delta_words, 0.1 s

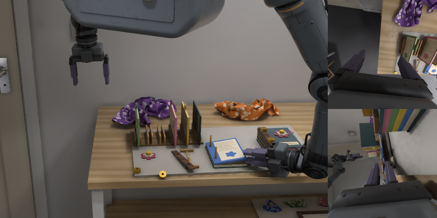R 270 685 1306, -83 17 54, 21 98 1, 19. L -236 505 1491, 5 100 5, 100 -5 -1, 94. Base. Camera 731, 0 38 93, 100 -1 0

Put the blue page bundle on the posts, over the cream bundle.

R right 18 up 10 near 12 tipaway 0 L right 0 B500500500
